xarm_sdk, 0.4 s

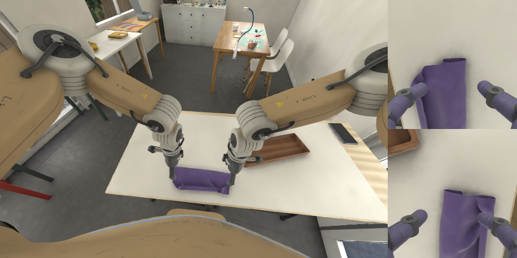R 307 -113 64, 0 0 -100, -100 1 0, 62, tips 0 -40 146, 0 39 146. L 309 101 64, 0 0 -100, 100 -2 0, 62, tips 0 40 146, 0 -39 146. Base. Camera 93 7 597, 62 6 -78, 9 -100 0
right.set_servo_cartesian([307.1, -113.0, 64.0, -179.9, 0.0, -90.7])
right.set_gripper_position(420)
right.move_thumb(0.0, -39.6, 146.4)
right.move_index(0.0, 39.3, 146.4)
left.set_servo_cartesian([308.9, 101.3, 64.4, -179.8, -0.2, 89.1])
left.set_gripper_position(419)
left.move_thumb(0.0, 39.7, 146.2)
left.move_index(0.0, -39.0, 146.5)
base.move(0.0, 0.0, 0.0)

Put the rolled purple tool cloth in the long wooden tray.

right.set_servo_cartesian([301.5, -114.8, 45.0, -180.0, 0.0, -92.6])
right.set_gripper_position(422)
right.move_thumb(0.0, -39.7, 146.3)
right.move_index(0.0, 39.4, 146.3)
left.set_servo_cartesian([308.0, 105.4, 44.8, -179.8, 0.3, 87.8])
left.set_gripper_position(423)
left.move_thumb(0.0, 39.5, 146.5)
left.move_index(0.0, -39.4, 146.5)
